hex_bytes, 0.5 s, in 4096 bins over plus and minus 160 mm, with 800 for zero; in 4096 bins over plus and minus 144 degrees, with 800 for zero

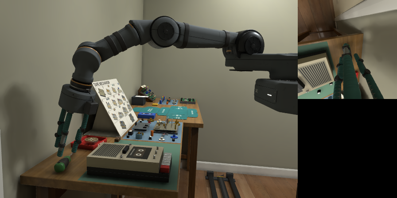R -260 263 753, -28 96 8, -84 -20 -50, 49. Base. Camera 350, 0 13 99, 100 -3 0

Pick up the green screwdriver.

7F880A84F7FF7FD7FA9D8800800800
